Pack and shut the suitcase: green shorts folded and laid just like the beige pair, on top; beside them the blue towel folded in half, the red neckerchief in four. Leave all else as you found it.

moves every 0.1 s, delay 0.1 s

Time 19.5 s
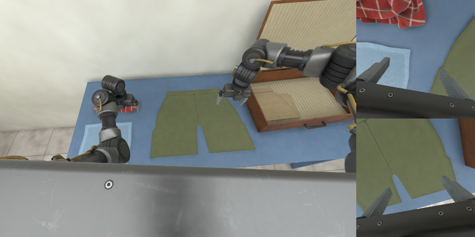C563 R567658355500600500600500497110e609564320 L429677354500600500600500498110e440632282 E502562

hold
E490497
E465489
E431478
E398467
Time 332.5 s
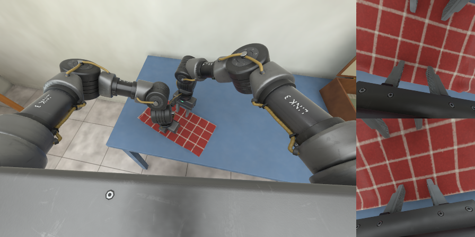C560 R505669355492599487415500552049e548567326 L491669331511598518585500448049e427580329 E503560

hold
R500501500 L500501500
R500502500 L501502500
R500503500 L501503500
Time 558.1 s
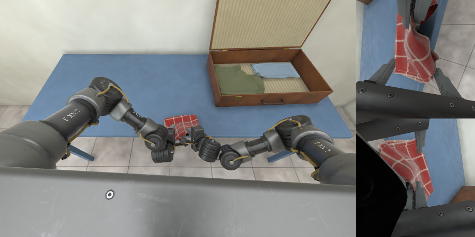C560 R514674332468564570496426567003e598610299 L494682330517569571500572430085e439593323 E503560

Re496490494 Le517483498
R500500499e496488494 Le517483497
Re495488495 Le516484496
Re495489495 L500500500e514486496
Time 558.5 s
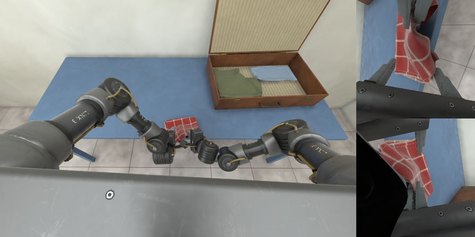C560 R514682332468564570496426567003e597613297 L495690330517568571500572431085e446594322 E503560

Re496490495 Le511489496
R500499500e497492496 L500499500e505492496
Re498494497 Le497496497
hold
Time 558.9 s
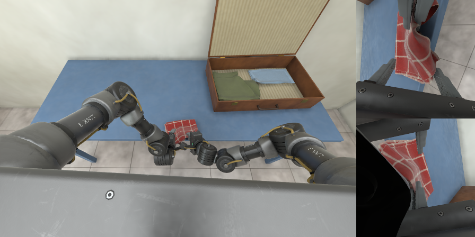C560 R514688331468564570496426567003e595616295 L495695330517569571500572430085e449596321 E503560

hold
hold
hold
L500499500
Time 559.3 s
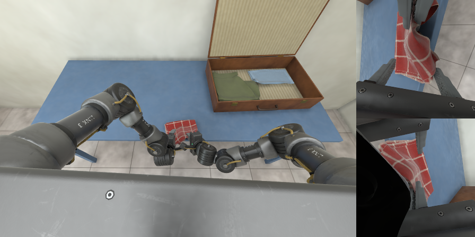C560 R514688331468564570496426567003e595616295 L495695330517569571500572430085e448597321 E503560

hold
R499501500 L500500498501500500500e490505498
R499504499500501500500 L498501497502500500500e480511495
L496501498e477513494
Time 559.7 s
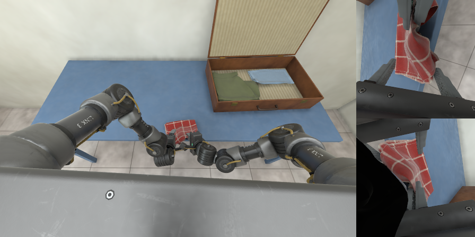C560 R514689331469564570497426567003e595616294 L494696329517568572500573431085e444599320 E503560

Le481511494
Le485510494
R500500500 Le487511493
Le487512492
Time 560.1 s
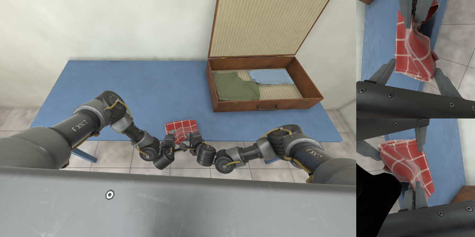C560 R514689331469564570497426567003e595616294 L494696329517568572500573431085e439603317 E503560

Le488513490
Le487514489
Le487515487
Le487516485
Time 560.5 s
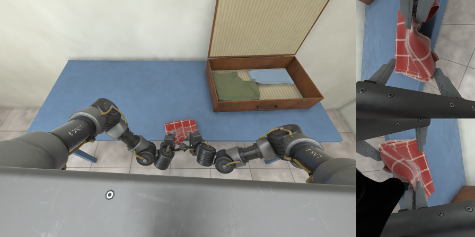C560 R514689331469564570497426567003e595616294 L494695329517568572500573431085e433608313 E503560

Le487517482
Le487519480
Le487520478
L500500499e487520476
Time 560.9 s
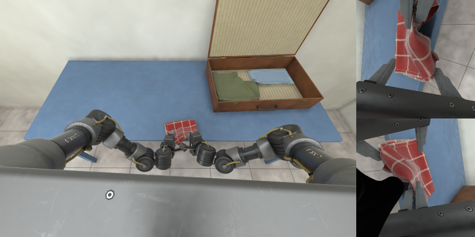C560 R513689331469564570497426567003e595617294 L494696329517568572500573431085e425618304 E503560

Le487520473
Le488521471
Le489521469
Le490520467
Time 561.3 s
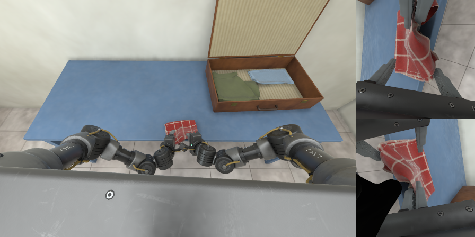C560 R513689331469564570497426567003e595616294 L494695329517568572500573431085e420626292 E503560

Le492519464
L500500500e494518463
R500500500 Le497517462
Le500516462
